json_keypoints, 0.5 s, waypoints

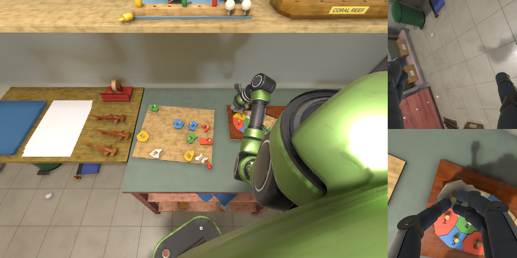R 493 -568 112, 32 -30 -90, -20 -95 25, 3, tips 0 -10 146, 12 13 148, -12 7 146. L 189 525 2, 59 14 -80, -72 -36 -60, 126, tips 0 75 145, 12 -74 147, -12 -74 147. Base. Head -32 56. Camera 92 -38 819, 47 -30 -83, -53 -85 0
{"right": {"points": [454.6, -532.2, 220.0, 495.7, -557.6, 109.5, 491.3, -579.0, 115.2], "thumb": [0.0, -9.8, 146.0], "index": [11.5, 12.7, 147.8], "middle": [-11.5, 7.1, 146.1]}, "left": {"points": [117.7, 509.1, 97.8, 136.0, 499.5, -41.1, 241.1, 551.5, 45.9], "thumb": [0.0, 75.2, 145.4], "index": [11.5, -74.1, 146.5], "middle": [-11.5, -74.1, 146.5]}, "base": [0.0, 0.0, 0.000], "head": [-0.557, 0.977]}

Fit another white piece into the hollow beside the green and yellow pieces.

{"right": {"points": [415.5, -659.6, 218.6, 418.2, -656.2, 98.2, 401.0, -666.2, 99.2], "thumb": [0.0, -5.9, 144.3], "index": [11.5, 7.0, 146.0], "middle": [-11.5, 7.6, 146.1]}, "left": {"points": [117.8, 508.6, 98.2, 136.0, 498.9, -40.8, 241.2, 551.0, 46.2]}}
